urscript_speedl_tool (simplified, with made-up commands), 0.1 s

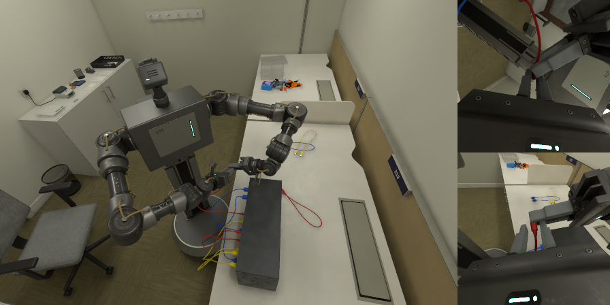R -72 812 681, 48 40 78, 87 -34 -36, 25. L -56 806 700, -87 35 35, -42 -89 -18, 11. Base. Camera 1127, -6 71 70, 100 9 0

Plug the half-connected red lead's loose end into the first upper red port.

right: speedl(in_tool([0.000, 0.000, 0.000, 0.00, 0.00, 0.00]), a=5)
right: rq_move(254)
left: speedl(in_tool([0.000, 0.000, 0.000, 0.00, 0.00, 0.00]), a=5)
left: rq_move(254)
set_base([0.000, 0.000, 0.00])
